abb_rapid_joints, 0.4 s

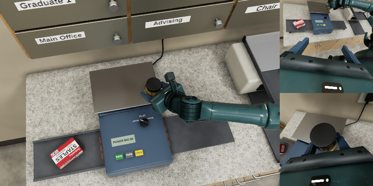R joints 92 84 -99 109 -138 49 61, 537 -476 197, 76 -23 -61, -28 -96 2, 59. L joints 69 37 -25 136 -84 89 26, 320 55 392, 25 -76 -60, -93 -37 8, 110. Torso joints 488. Camera 347 -107 999, 24 -37 -90, -83 -56 1
T_ROB_R: MoveAbsJ [92.0,84.3,-99.4,109.3,-137.5,48.8,61.3], vmax, fine, tool0;
T_ROB_R: g_MoveTo 59.3;
T_ROB_L: MoveAbsJ [69.1,36.8,-24.5,135.7,-83.6,88.8,25.8], vmax, fine, tool0;
T_ROB_L: g_MoveTo 110.0;
Set_torso [487.9];

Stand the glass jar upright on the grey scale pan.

T_ROB_R: MoveAbsJ [93.0,67.3,-101.8,89.1,-134.1,45.5,60.7], vmax, fine, tool0;
T_ROB_R: g_MoveTo 49.3;
T_ROB_L: MoveAbsJ [69.0,37.0,-24.6,135.9,-83.5,88.5,25.7], vmax, fine, tool0;
Set_torso [488.8];
